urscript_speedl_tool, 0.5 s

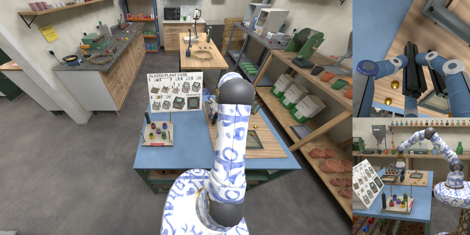R 269 612 536, 5 100 -1, 100 -5 2, 16, tips 0 -14 146, 15 7 147, -16 8 147. Base. Head 0 49. Camera 1605, 0 75 66, 100 0 0

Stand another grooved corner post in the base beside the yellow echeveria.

speedl(in_tool([-0.040, -0.122, -0.101, 0.00, 0.02, -0.37]), a=5)
rq_move(253)
set_thumb([0.000, 0.000, 0.000])
set_index([0.000, 0.000, 0.000])
set_middle([0.000, 0.000, 0.000])
set_base([0.000, 0.000, 0.000])
set_head([0.00, 0.00])
